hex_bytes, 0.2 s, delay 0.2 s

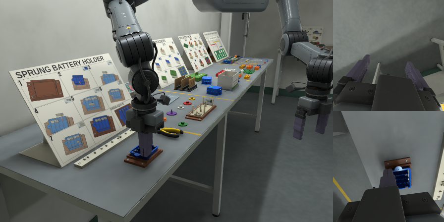R -62 359 657, 0 100 0, -88 0 47, 0. L 472 363 783, 0 100 0, -92 0 -40, 94. Base. Camera 400, 0 34 94, 100 1 0

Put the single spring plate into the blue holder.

800800800800800800DF4800800800800800800000800800800
